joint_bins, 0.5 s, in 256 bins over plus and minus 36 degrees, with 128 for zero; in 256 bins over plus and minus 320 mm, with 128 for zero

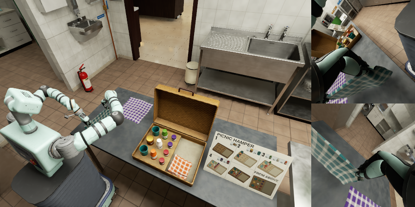R joints 88 45 -78 80 130 -60 -23, 547 -37 949, 0 0 -100, 11 99 0, 0, tips 14 31 106, 18 41 105, 6 39 106. L joints 85 46 -76 126 91 -58 29, 333 -30 949, -1 0 -100, -5 100 0, 0, tips 12 -32 105, 18 -40 105, 2 -38 105. Torso joints 239. Base. Camera -119 -902 1944, 62 35 -70, 45 -89 -5

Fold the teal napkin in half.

123 146 127 136 135 126 115 0 128 128 128 128 128 128 128 128 128 134 102 125 111 121 125 141 0 128 128 128 128 128 128 128 128 128 128 128 128 128
